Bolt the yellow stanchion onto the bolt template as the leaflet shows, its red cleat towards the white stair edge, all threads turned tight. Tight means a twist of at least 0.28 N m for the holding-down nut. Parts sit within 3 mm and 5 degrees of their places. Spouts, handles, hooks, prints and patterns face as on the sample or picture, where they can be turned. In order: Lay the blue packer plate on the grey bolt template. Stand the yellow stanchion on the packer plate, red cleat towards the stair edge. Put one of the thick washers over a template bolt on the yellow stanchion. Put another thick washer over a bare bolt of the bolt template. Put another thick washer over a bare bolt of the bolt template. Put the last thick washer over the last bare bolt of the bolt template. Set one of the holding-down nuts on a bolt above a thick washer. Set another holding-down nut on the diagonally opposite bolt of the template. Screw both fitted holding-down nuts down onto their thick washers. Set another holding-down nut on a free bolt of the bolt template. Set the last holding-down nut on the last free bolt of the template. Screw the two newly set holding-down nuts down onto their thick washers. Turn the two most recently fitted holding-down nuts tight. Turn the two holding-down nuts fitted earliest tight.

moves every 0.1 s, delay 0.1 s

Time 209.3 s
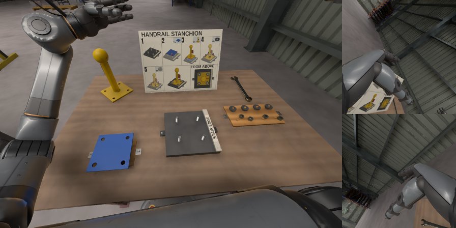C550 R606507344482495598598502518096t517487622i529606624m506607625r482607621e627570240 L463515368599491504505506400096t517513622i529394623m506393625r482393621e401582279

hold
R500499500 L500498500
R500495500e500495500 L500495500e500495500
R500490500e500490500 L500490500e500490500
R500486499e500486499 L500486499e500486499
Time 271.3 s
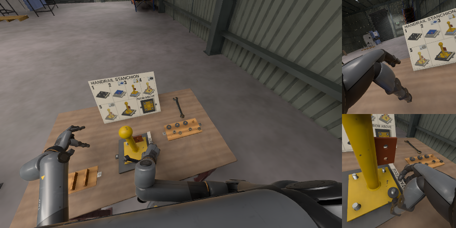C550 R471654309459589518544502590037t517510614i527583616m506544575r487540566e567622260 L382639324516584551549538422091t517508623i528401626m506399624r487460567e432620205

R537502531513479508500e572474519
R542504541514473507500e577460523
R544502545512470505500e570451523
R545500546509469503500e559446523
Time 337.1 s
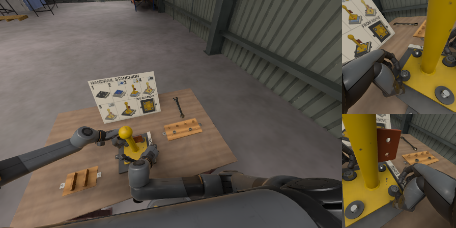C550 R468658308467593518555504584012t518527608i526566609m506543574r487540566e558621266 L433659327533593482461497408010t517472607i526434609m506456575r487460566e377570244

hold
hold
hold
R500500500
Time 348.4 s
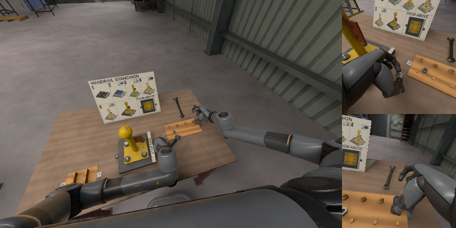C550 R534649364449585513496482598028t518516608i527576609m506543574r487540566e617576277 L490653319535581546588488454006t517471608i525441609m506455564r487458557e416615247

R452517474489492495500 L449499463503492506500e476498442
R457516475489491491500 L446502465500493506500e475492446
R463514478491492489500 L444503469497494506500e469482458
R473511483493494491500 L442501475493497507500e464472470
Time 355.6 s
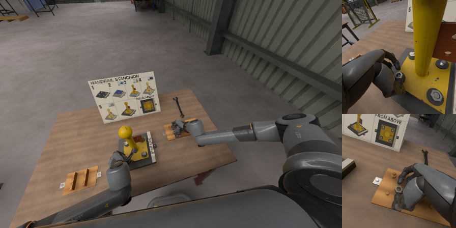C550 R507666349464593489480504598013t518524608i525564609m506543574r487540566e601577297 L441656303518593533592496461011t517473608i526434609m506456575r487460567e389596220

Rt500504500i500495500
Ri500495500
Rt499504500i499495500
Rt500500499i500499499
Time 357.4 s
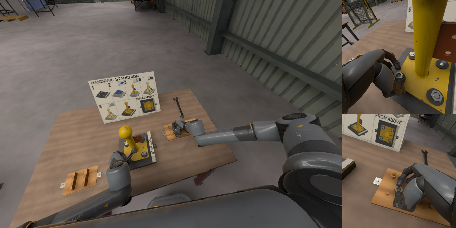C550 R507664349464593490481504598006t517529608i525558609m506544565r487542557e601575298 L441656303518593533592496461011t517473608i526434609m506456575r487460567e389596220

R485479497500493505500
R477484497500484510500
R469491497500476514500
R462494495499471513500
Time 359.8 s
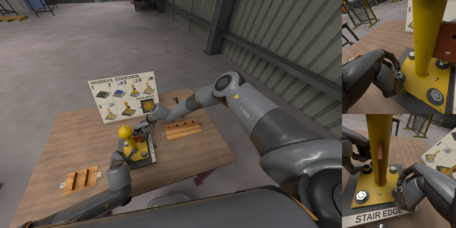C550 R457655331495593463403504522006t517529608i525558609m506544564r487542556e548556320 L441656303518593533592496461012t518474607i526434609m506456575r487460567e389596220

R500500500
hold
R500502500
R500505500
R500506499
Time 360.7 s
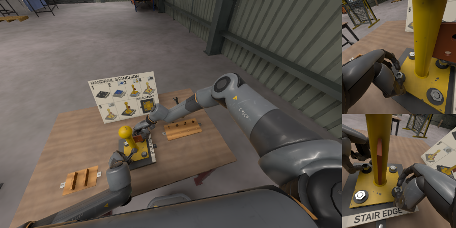C550 R457656331495593463403504522006t517529608i525558609m506545563r486543556e548557320 L441656303518593533592496461012t518474607i526434609m506456575r487460567e389596220

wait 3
Rt501505499i500495498
Rt500501500i500499500
Rt500499500i500501500
Rt500498500i500502500
Rt500497500i500503500
Rt500497500i500504500
Rt500497500i501506500m500499504r500499503
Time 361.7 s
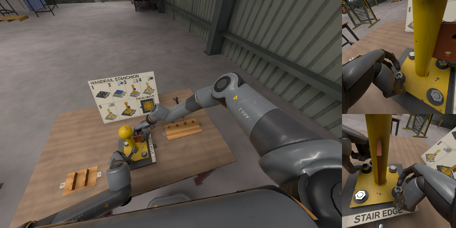C550 R457656331495593463403504522010t517526608i525560609m506545563r486543556e548557320 L441656303518593533592496461012t518474607i526434609m506456575r487460567e389596220

Rt500500499m500500506r500499505
Rm500500506r500500506
Rt500502500m500500506r500499505
Rm500499505r500499505
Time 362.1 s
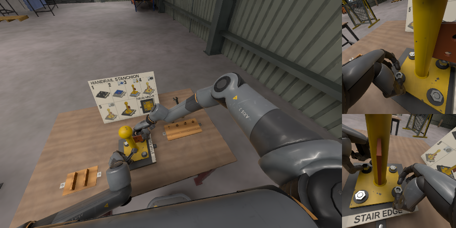C550 R457656331495593463403504522014t517525608i526565609m506545569r487542562e548557320 L441656303518593533592496461012t518474607i526434609m506456575r487460567e389596220

Rt500501500m500499504
Rm500499503r500499503
hold
Rm500500501
hold
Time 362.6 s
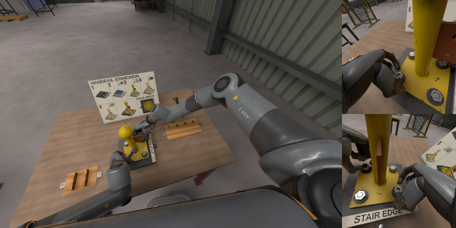C550 R457656331495593463403504522012t517527608i526566609m506544575r487540567e548557320 L441656303518593533592496461012t518474607i526434609m506456575r487460567e389596220

hold
R496502506 L501502491
R493504509 L503504486
R494503496 L508503498
R497501482t500502499 L511502513
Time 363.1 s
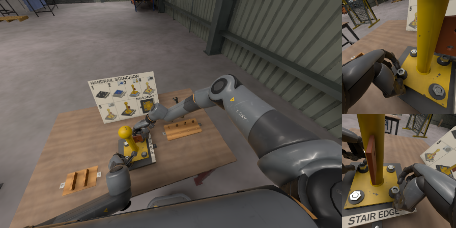C550 R456657333495593463403504522013t516525608i526566609m506544575r487540567e546559320 L442657300517593533592497461013t518474607i526431609m506456575r487460567e389597219

R506501481 L502501518i500504500
R514501492t503503499 L489500514
R513500510 L482500498e488485496
R504499521t501500500 L485500485i500500499
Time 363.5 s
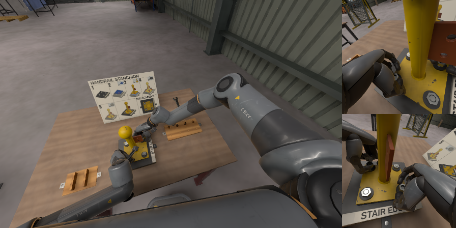C550 R460657329495593463402503522012t518527608i526568610m506544575r487540567e550558320 L441657305518593533592496461014t519476608i526435609m506456575r487460567e389597221

R492500519500501500500t500499500 L496500481t498497500i500499500
R483500507i500496498 L507500487t497496499
R485500489i500499499 L516501501t499498499
R496500479t500501500 L516501515
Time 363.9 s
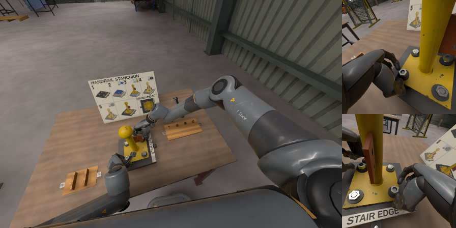C550 R456657333495593463403504523013t515525608i526565609m506544575r487540567e547559319 L443657300518593533592496461012t517473608i526433609m506456575r487460567e390597218

R507501478 L505500519
R514501490t504503499 L490499513i500503499e495495508
R512500511 L481500498i500501500
R503500521t500501500 L483500485t500501501
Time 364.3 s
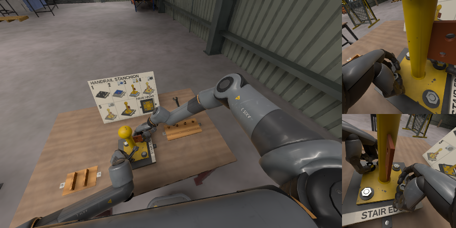C550 R460657329494592462403503522012t518527608i526568609m506544575r487540567e551558320 L441657305518593533592496461013t518475608i526434609m506456575r487460567e389597221

R492500520 L495501481
R483500507t500499500 L507501487t498497499
R485500489t500499500 L517501501t500498499
R496500479 L516500515
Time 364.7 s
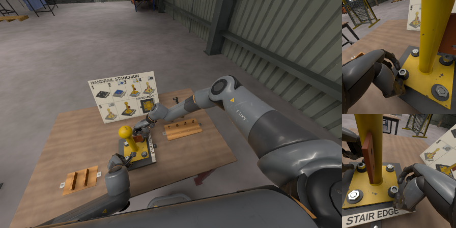C550 R456657333495593463403504523013t514525608i526566609m506544575r487540567e546559319 L443658300517593533592496461012t517473608i526432610m506456575r487460567e390597218

R507501478 L504499519i500502499e504506515
R514501489t505502499 L489500513
R512500509 L481500498
R503500520t500501499 L484500484t500501500
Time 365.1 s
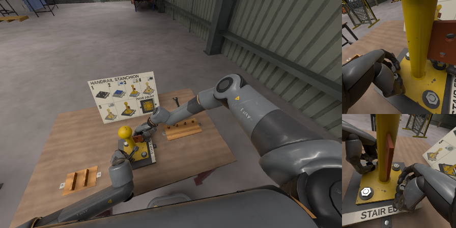C550 R460658329494592462403503522013t518527608i526568609m506544575r487540567e550558320 L441658305518593533592496461013t519476609i526434609m506456575r487460567e389597221

R492500520t499500500 L496501480t498498499
R484500507 L508501486t498496498
R485500489 L517500502
R496500479 L515500515t500499500e510516516
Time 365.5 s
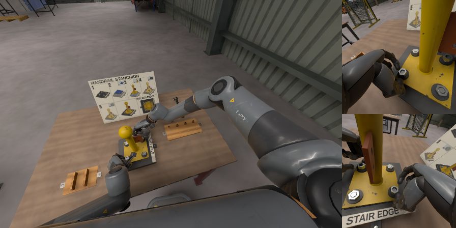C550 R456658333495593463403504523013t514525608i526566609m506544575r487540567e546559319 L443658300517593533592496461012t517473607i526432609m506456575r487460567e391598217

R507500478 L504499519e503507515
R514501489t506503499 L490500513e495495506
R512500510t502502499 L482500498
R503500520t500501500 L483500485
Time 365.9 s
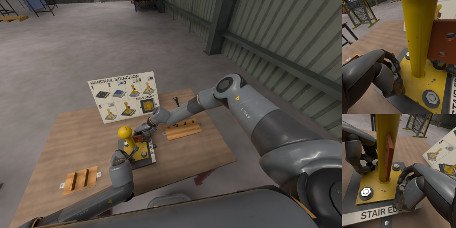C550 R459658329494592462403503522012t518527607i526568609m506544575r487540567e550559320 L441658305518593533592496461013t518475609i526434609m506456575r487460567e389597221

R492500519t499500500 L495501480
R484501507 L507501486
R486501489 L517500502
R496500479 L516500515
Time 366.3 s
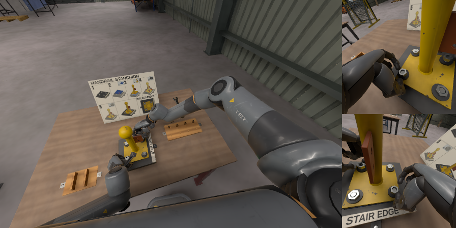C550 R456658333495593463403504523013t514526608i526566609m506544575r487540567e546560319 L443658300517593533592496461012t517473608i526433609m506456575r487460567e391598217

R507500478t504501500 L504499519e504507515
R514500488t506502499 L489499513e494495508
R512500509t503501500 L481500498e489486495
R503500521t500501500 L484501484e489483486
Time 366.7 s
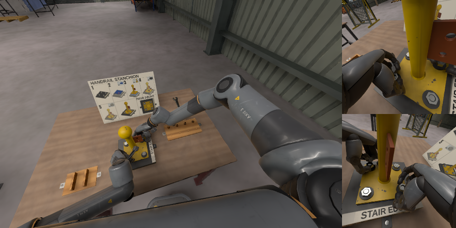C550 R460658329494592462403503522012t518527607i526567609m506544575r487540567e550559320 L441658305518593533592496461013t519475609i526434609m506456575r487460567e389597220

R492500520t499500500 L495501480
R484501507 L507501486t498496498
R485501489 L517500502
R496500479 L516500515t500500499
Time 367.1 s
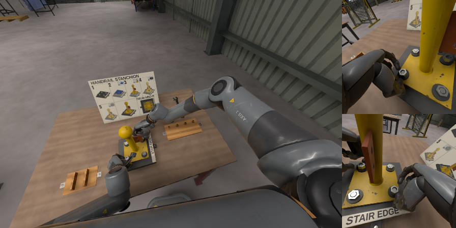C550 R456658333495593463403504523013t514525608i526566609m506544575r487540567e546560319 L443658300517593533592496461012t517473608i526433609m506456575r487460567e391598217

R507500478 L505499519
R514500488t506502499 L490500513
R512500510t502501500 L481500498t500500501e488485496
R505500521 L482500485
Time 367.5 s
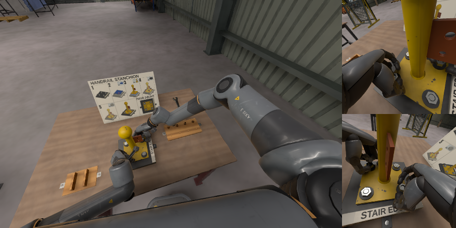C550 R460658329494592462403503522013t518527607i526567609m506544575r487540567e550559320 L441658305518593533592496461013t519475608i526434609m506456575r487460567e390598220

R502500520 L487501486
Lt498496498
Ri500498499 Lt500496498
Ri500498500 Lt500496498
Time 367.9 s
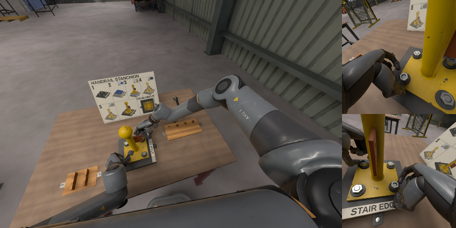C550 R460658334494593463403503523012t518527608i526566609m506544575r487540567e550559320 L438658301518593533592496461013t516475608i526434609m506456575r487460567e388594217

Ri500499500 Lt501496498
hold
R501501500 Lt502496498
Rt499500500
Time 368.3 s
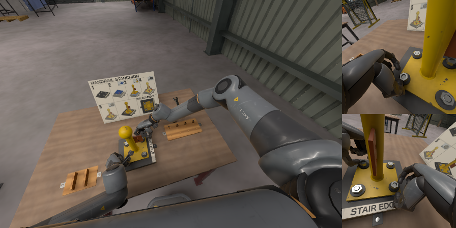C550 R460658334494593463403503523012t518527608i526566609m506544575r487540567e550559320 L438658301518593533592496461012t516474608i526434609m506456575r487460567e388594217

hold
Lt502496498
Lt503496498
hold
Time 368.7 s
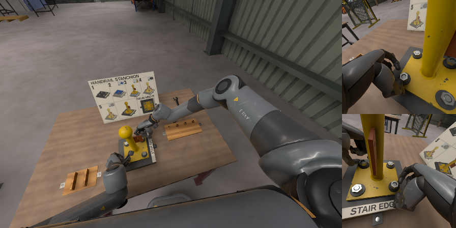C550 R460658334494593463403503523012t517527608i526566609m506544575r487540567e550559320 L438659301518593533592496461011t516473607i526434609m506456575r487460567e388594217

R496501500 L504498498
R486501500 L512498492
R483500493 L518498496
R490499481 L518499508t501501500
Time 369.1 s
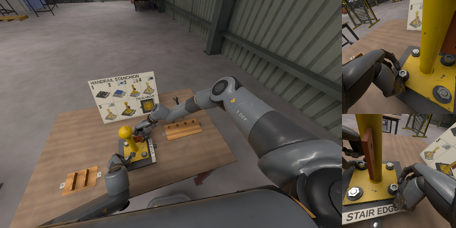C550 R456659333495593463403504523012t516526608i526565609m506544575r487540567e546560319 L442658299518593533592496461008t519470606i526434609m506456575r487460567e390597216

R502499478i500501500 L510501517t499503502
R513500484t504501500 L497500518e499501512
R515500501t504501499 L485500506
R509500517t501500500 L481501490
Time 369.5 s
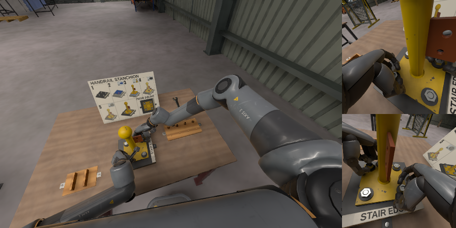C550 R460659328494593462403503523013t517527608i526567609m506544575r487540567e550559320 L441658305518593533592496461011t518473608i526434609m506456575r487460567e390599220

R497500522 L489501481t499500500
R487500515i499496499 L501501481t496498498
R483500497i500497499 L513500494t497498498
R490500482i500499500 L517500509t499499499
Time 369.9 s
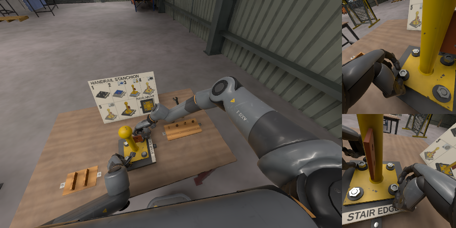C550 R456659334495593463403504523014t516525608i526566609m506544575r487540567e546560319 L442658299518593533592496461012t517474608i526434609m506456575r487460567e391597216

R502500478 L511500518e507512516
R513499485t504503499 L497500518t501500500
R515500501 L485500506
R509500517 L481500490
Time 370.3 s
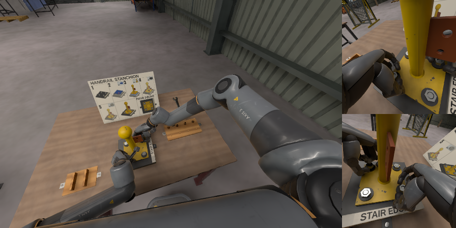C550 R459659328494593463403503523012t518527607i526567609m506544575r487540567e550559320 L441658305518593533592496461012t517474607i526434609m506456575r487460567e390599220

R497500521t499500500 L489500481
R487500516 L501501482
R483500498 L513500494t499497499
R491500483 L518500509e511516513
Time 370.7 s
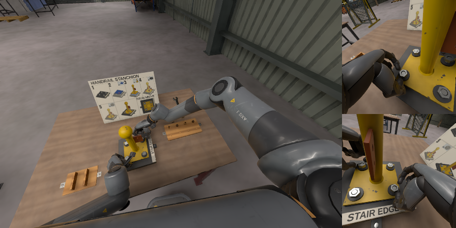C550 R456659334495593463403504523013t516526608i526566609m506544575r487540567e546560319 L442658299518593533592496461012t517474608i526434609m506456575r487460567e391597216

R502500478t502501500 L510500518e507512517
R512500482t505502500 L497500518e500502512
R515500500t504502499 L485499506
R509500517t501501500 L481499490
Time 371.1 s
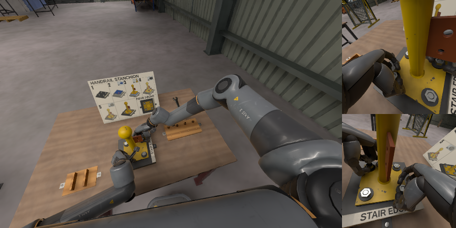C550 R460658328494593463403503523012t518527608i526567609m506544575r487540567e551559320 L441658305518593533592496461012t518474608i526434609m506456575r487460567e391599220

R498500522 L490500481
R487500515 L502501482t498496498
R483500497t499500500 L514501494
R490500483 L517500509
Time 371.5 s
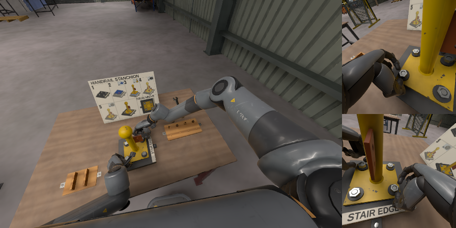C550 R456658333495593463403504523013t516525608i526566609m506544575r487540567e546560319 L442658299518593533592496461012t517473608i526434609m506456575r487460567e391598216

R502500478 L510499518e507512516
R512501483t504502499 L497500517e499501513
R515500501t503502499 L485500506
R509500517t501501500 L481499490
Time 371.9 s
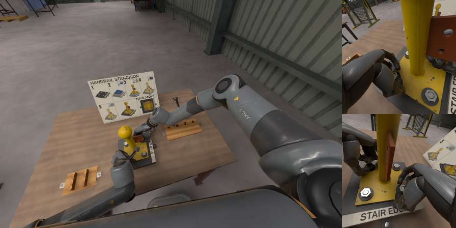C550 R460659328494593462403503523012t517527608i526567610m506544575r487540567e551559320 L441658305518593533592496461012t517474608i526434609m506456575r487460567e391599220

R498500521 L490500481
R487500515 L502501482
R483500498 L514501494
R490500483 L518500510
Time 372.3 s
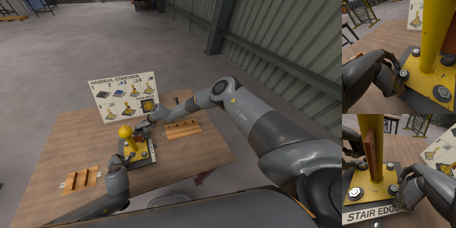C550 R456659334495593463403504523013t516525608i526566609m506544575r487540567e546560319 L442658299518593533592496461012t517473607i526434609m506456575r487460567e391598216

R502500478 L510499518e507512516
R512500482t504502499 L497499517e499501512
R515500501t503502499 L484500506e492490501
R508500517t500500499 L481500490e488483489
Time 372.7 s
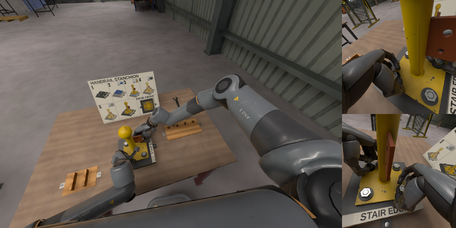C550 R460659328494593463403503523012t518527608i526567609m506544575r487540567e550559320 L441658305518593533592496461012t517474608i526434609m506456575r487460567e391599220

R500500521 L488500483
R495501515t499500500 L496501486
R492501504i500497499 L502500494t499496499
Ri500499500 L503501497
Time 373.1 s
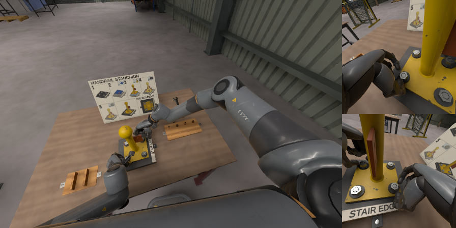C550 R458659334495593462403503523012t517527607i526566609m506544575r487540567e548560319 L439658300518593533592496461011t517473608i526434609m506456575r487460567e389596215

L502500499t500499500
Ri500501500 Lt500501500
hold
Lt500501500
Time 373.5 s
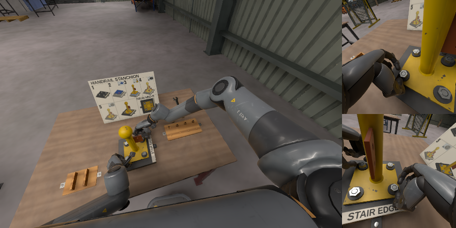C550 R458659334494593463403503523011t517527608i526566609m506544575r487540567e547560320 L440658300518593533592496461011t517473608i526434609m506456575r487460567e389596216

R499500500 L500500500
R495500500 L504500497
R491499498 L509500496
R493499488 L513500505
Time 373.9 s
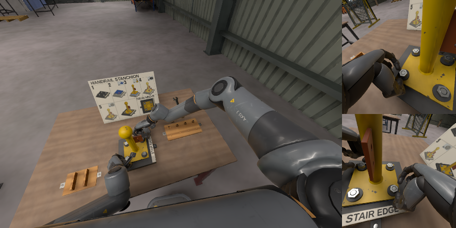C550 R456659334495593463403503523012t517526608i526566609m506544575r487540567e546560319 L441658299518593533592496461012t517473608i526434609m506456575r487460567e390597215

R498499479 L513500516
R507501479 L504500520
R514500491t504501499 L490499514i500503499e495496508
R513500510 L481500498e488485496
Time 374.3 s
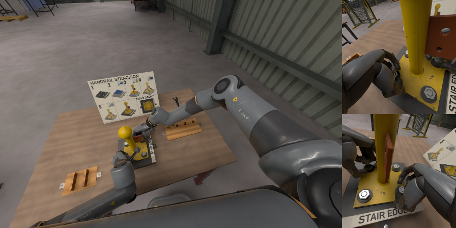C550 R459659328494593463403503523012t517526608i526566609m506544575r487540567e550559320 L442658305518593533592496461012t517474608i526434609m506456575r487460567e392600220

R504500521t501500500 L484500484e488482486
R492500519i500497499 L495501480e495491486
R483500506t499500500 L508501486t498496498e503502493
R485500489 L517501501e510514505
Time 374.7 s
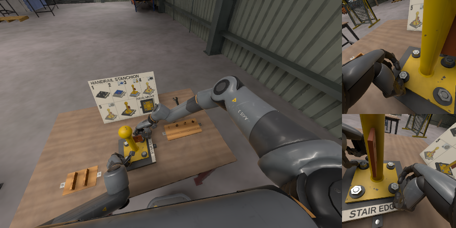C550 R457659334495593462403503523013t517526608i526566609m506544575r487540567e546560319 L441658299518593533592496461012t517474608i526434609m506456575r487460567e390597215

R496500480 L516500515t500499500e512517514
R508500479t503503500 L505500519e505509514
R515500491t504503499 L490499513
R513500510t502502500 L481500498
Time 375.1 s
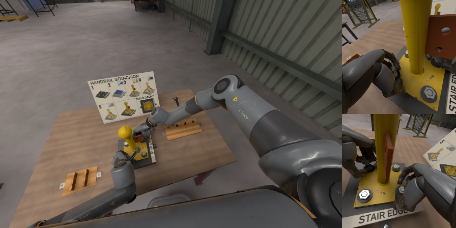C550 R459658328494593463403503523012t517527608i526566609m506544575r487540567e550559320 L442658305518593533592496461011t517473608i526434609m506456575r487460567e391600220

R503500521 L484500485
R492501520t500499500 L495501480
R484501507 L507501486
R485501489 L517501502
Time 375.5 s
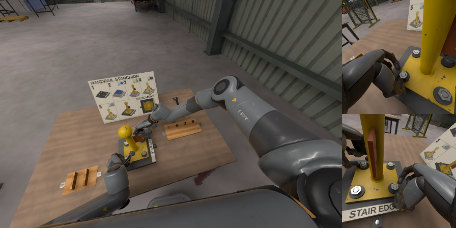C550 R457658334495593462403503523012t518526608i526566609m506544575r487540567e546560319 L441658299518593533592496461011t517473608i526434609m506456575r487460567e390597215

R496500479 L516500515e511516516
R507500478t503502500 L505499519e504507516
R514500490 L490499513
R512500510 L481500498
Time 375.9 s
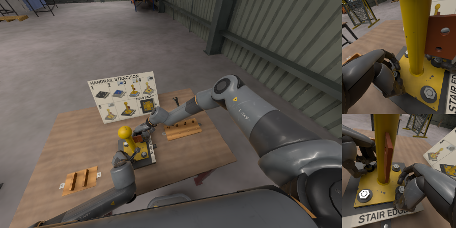C550 R459659328494593463403503523012t517527608i526566609m506544575r487540567e550559320 L442658305518593533592496461011t517473608i526434609m506456575r487460567e392600219

R503500520 L484500484
R493500521 L495501480
R484501508 L507502486t497496498
R485501490 L516501502t499498499
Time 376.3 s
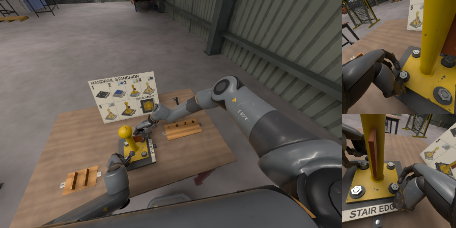C550 R457658334495593462403503523012t517526608i526566609m506544575r487540567e546560319 L441658299518593533592496461011t517473608i526434609m506456575r487460567e391597214

R496500479 L516500515t500500499e510516516
R507499480 L505499519t501501500i500501500e503507516
R515500491 L490500513
R513500510 L481500498
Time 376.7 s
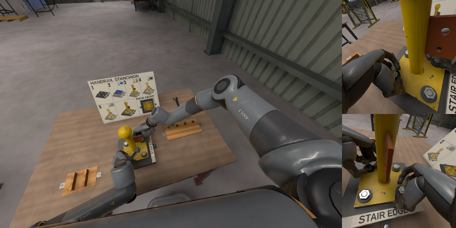C550 R459659328494593463403503523012t517527608i526566609m506544575r487540567e550559320 L442658305518593533592496461012t517473607i526434609m506456575r487460567e392600219

R504500520 L484500485
R497501521i500498499 L491501483t497498499
R494501516 L498502486t495496497
R493501501i500498499 L502501495t496496498
